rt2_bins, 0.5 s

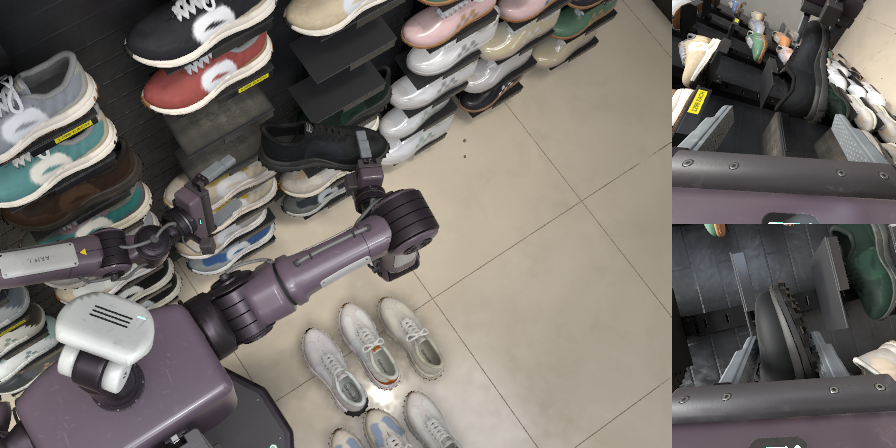R 298 -645 952, 88 -41 -23, -17 17 -97, 57. L 334 -358 1055, 21 -95 -24, -37 15 -92, 110. Camera -246 -98 2689, 23 -22 -95, -55 -83 6

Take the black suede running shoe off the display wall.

0 141 185 177 135 137 152 145 128 128 128 128 128 128 0
